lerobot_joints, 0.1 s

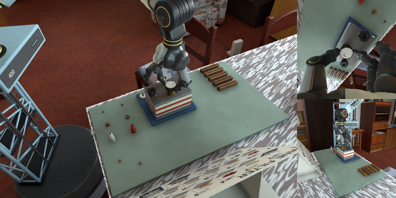R joints -36 60 -62 99 60 65 172, 738 -41 181, -4 3 -100, -78 63 5, 35, tips 0 -31 175, 30 94 176, 0 28 178, -30 94 176. Torso joints 548. Base. Camera 719 -607 709, -9 68 -73, 100 3 -9
{"j1.pos": -36.1, "j2.pos": 60.2, "j3.pos": -62.2, "j4.pos": 98.7, "j5.pos": 60.3, "j6.pos": 64.7, "j7.pos": 171.6, "grip.pos": 23, "thumb_x.pos": 0.0, "thumb_y.pos": -30.6, "thumb_z.pos": 175.4, "index_x.pos": 30.3, "index_y.pos": 94.3, "index_z.pos": 176.3, "middle_x.pos": 0.0, "middle_y.pos": 27.5, "middle_z.pos": 177.6, "ring_x.pos": -30.3, "ring_y.pos": 94.3, "ring_z.pos": 176.3, "t1.pos": 547.7, "forward.pos": 0.0, "left.pos": 0.0, "turn_left.pos": 0.0}

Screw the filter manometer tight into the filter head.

{"j1.pos": -36.1, "j2.pos": 60.0, "j3.pos": -62.1, "j4.pos": 98.8, "j5.pos": 60.0, "j6.pos": 64.6, "j7.pos": 170.5, "grip.pos": 15, "thumb_x.pos": 0.0, "thumb_y.pos": -31.5, "thumb_z.pos": 175.4, "index_x.pos": 30.3, "index_y.pos": 94.5, "index_z.pos": 176.8, "middle_x.pos": 0.0, "middle_y.pos": 28.0, "middle_z.pos": 178.2, "ring_x.pos": -30.3, "ring_y.pos": 94.7, "ring_z.pos": 176.8, "t1.pos": 547.8, "forward.pos": -0.1, "left.pos": 0.0, "turn_left.pos": 0.0}
